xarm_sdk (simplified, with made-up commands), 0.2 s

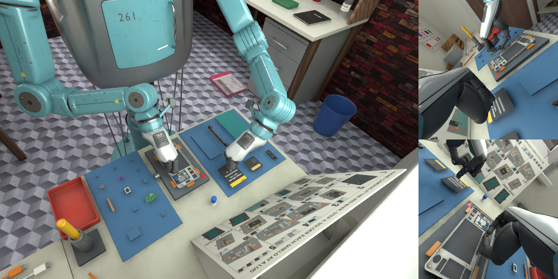R 413 -95 38, 0 0 -100, 100 -7 0, 2, tips 18 34 106, 18 58 108, 6 43 67. L 523 65 52, 0 -1 -100, -9 100 -1, 0, tips 21 -44 80, 18 -46 124, 6 -44 74. Base. Camera 761 -257 641, -47 42 -77, 58 81 9
right.set_servo_cartesian([413.4, -94.8, 38.1, -180.0, 0.1, 85.8])
right.set_gripper_position(15)
right.move_thumb(17.7, 33.9, 106.0)
right.move_index(18.3, 57.8, 108.0)
right.move_middle(6.3, 43.4, 66.8)
left.set_servo_cartesian([523.4, 65.0, 51.7, -179.6, 0.1, -174.7])
left.set_gripper_position(0)
left.move_thumb(20.9, -43.9, 80.3)
left.move_index(17.6, -46.5, 124.1)
left.move_middle(5.9, -43.6, 74.1)
base.move(0.0, 0.0, 0.0)

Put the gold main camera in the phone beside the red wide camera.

right.set_servo_cartesian([447.6, -67.4, 38.8, -180.0, 0.1, 85.8])
right.set_gripper_position(2)
right.move_thumb(17.5, 35.8, 104.7)
right.move_index(18.6, 54.7, 106.3)
right.move_middle(6.2, 43.4, 66.7)
left.move_thumb(20.9, -44.0, 80.3)
left.move_index(17.4, -47.4, 124.8)
left.move_middle(6.3, -43.7, 74.1)
